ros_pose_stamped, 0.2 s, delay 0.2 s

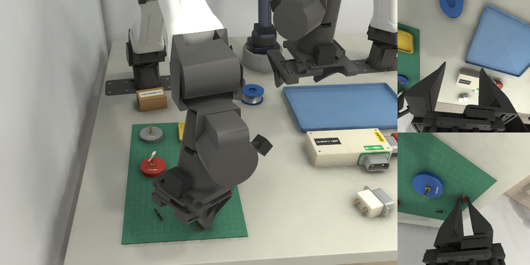R 501 -241 15, 16 -21 -96, 78 62 0, 16. L 274 -22 111, -5 4 -100, -3 100 4, 75. Camera 901 -317 493, -78 13 -61, 17 99 0
right_pose: {position: {x: 0.5015, y: -0.2413, z: 0.0152}, orientation: {x: 0.429, y: 0.893, z: -0.059, w: 0.119}}
right_gripper: {position: 0.0156}
left_pose: {position: {x: 0.2736, y: -0.0221, z: 0.1109}, orientation: {x: 0.014, y: -0.999, z: -0.020, w: 0.024}}
left_gripper: {position: 0.0750}

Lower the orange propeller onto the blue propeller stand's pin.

right_pose: {position: {x: 0.5015, y: -0.2413, z: 0.0152}, orientation: {x: 0.429, y: 0.893, z: -0.060, w: 0.119}}
right_gripper: {position: 0.0017}
